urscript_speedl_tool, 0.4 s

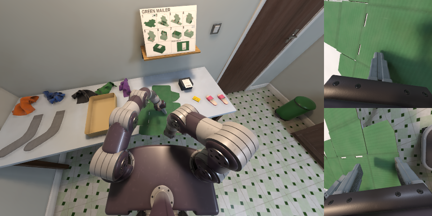R 87 822 328, 17 88 44, 1 44 -90, 75. L 30 839 496, 49 85 -18, -87 48 -10, 0. Base. Head 0 57. Camera 1648, 0 84 54, 100 0 0

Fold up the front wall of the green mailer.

speedl(in_tool([-0.014, 0.028, -0.008, 0.08, 0.00, 0.02]), a=5) # right
rq_move(37) # right
speedl(in_tool([-0.007, 0.021, 0.036, 0.00, 0.00, 0.00]), a=5) # left
rq_move(254) # left
set_base([0.000, 0.000, 0.000])
set_head([0.00, 0.00])
